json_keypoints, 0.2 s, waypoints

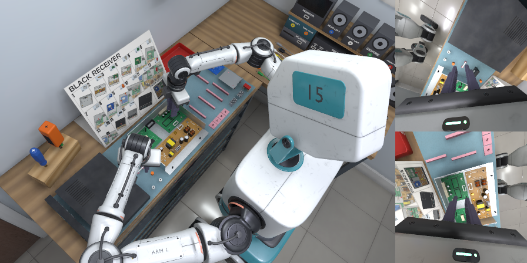R 499 -39 136, 2 3 -100, -93 36 -1, 24. L 408 213 131, 9 -10 -99, 75 66 1, 24. Base. Camera 108 455 1109, 23 -44 -87, -75 -65 14
{"right": {"points": [496.7, -42.4, 256.3, 519.5, -47.1, 136.5, 478.5, -31.5, 136.2]}, "left": {"points": [397.2, 224.7, 250.1, 424.9, 228.0, 131.3, 391.6, 198.6, 131.1]}, "base": [0.0, 0.0, 0.000]}

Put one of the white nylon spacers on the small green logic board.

{"right": {"points": [487.5, -99.0, 262.2, 509.1, -106.2, 142.4, 471.2, -84.1, 142.2]}, "left": {"points": [367.1, 186.4, 234.2, 389.6, 191.5, 114.3, 349.2, 173.0, 114.2]}, "base": [-0.1, 0.0, 0.000]}
